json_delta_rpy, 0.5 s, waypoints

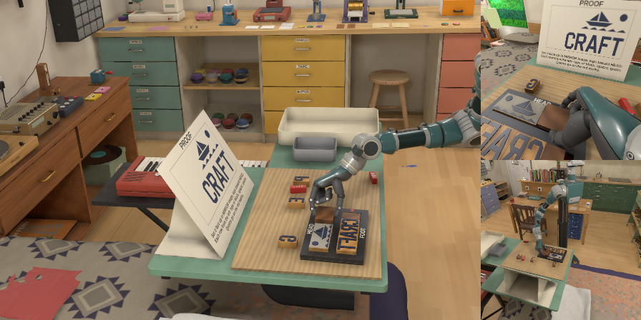R 360 -455 906, 38 37 -85, 69 -72 -1, 29, tips 15 17 124, 15 76 125, 6 45 63, -10 43 56, -22 41 51. Base. Camera 1283 646 1762, -46 -78 -43, -84 53 -6

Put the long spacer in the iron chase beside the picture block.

{"arm": {"position": {"x": 4.1, "y": 4.2, "z": -5.2}, "rotation": {"roll": 0.4, "pitch": -0.1, "yaw": 0.5}, "grip": 0.14, "thumb": {"thumb_x": 1.8, "thumb_y": 26.4, "thumb_z": -6.1}, "index": {"index_x": 2.8, "index_y": -26.3, "index_z": -6.5}, "middle": {"middle_x": 0.0, "middle_y": 0.0, "middle_z": -0.1}, "ring": {"ring_x": -0.3, "ring_y": -0.6, "ring_z": -0.1}, "little": {"little_x": 0.7, "little_y": -0.9, "little_z": 0.8}}, "base": {"forward": -0.1, "left": 0.0, "turn_left": 0.0}}
